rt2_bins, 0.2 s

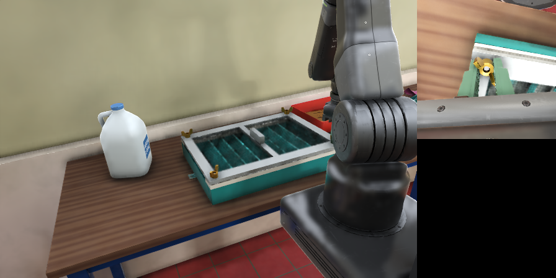R 341 -186 90, 0 0 -100, -27 96 0, 18. Base. Camera -301 420 533, 86 -25 -45, -33 -94 -9

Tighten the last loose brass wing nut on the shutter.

0 128 128 128 128 128 128 134 128 128 128
